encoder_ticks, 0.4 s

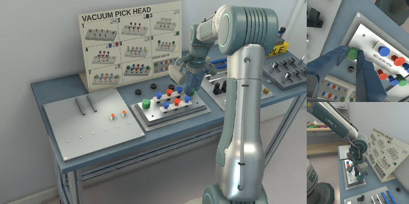R joints 27 32 96 0 51 -40, 541 -261 40, 1 0 -100, -22 98 0, 28. Torso joints 104. Camera -151 403 824, 60 -44 -67, -51 -86 11
2356,2415,3140,2048,2631,1597,28,104

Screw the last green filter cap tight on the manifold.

2347,2429,3116,2042,2635,2123,18,104
